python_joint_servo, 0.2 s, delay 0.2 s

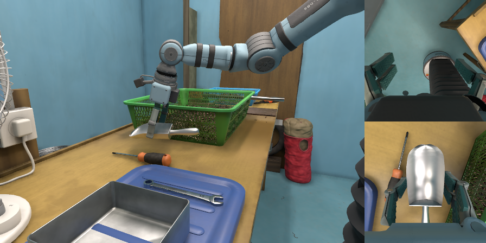R joints 25 46 64 -150 82 11, 412 -577 83, 17 -26 -95, -50 -86 14, 74. L joints 66 0 45 0 -110 0, 553 211 199, 0 0 -100, 0 -100 0, 120. Torso joints 322. Camera 571 84 269, -34 -91 -24, -93 36 -1
right.servo_j([0.434, 0.809, 1.121, -2.613, 1.427, 0.186])
right.gripper.move(0.074)
left.servo_j([1.144, -0.001, 0.780, -0.001, -1.924, 0.000])
left.gripper.move(0.120)
torso.move(0.322)

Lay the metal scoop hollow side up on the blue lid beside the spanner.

right.servo_j([0.274, 0.871, 1.325, -2.412, 1.388, -0.125])
right.gripper.move(0.064)
left.servo_j([1.143, 0.000, 0.782, -0.001, -1.925, -0.001])
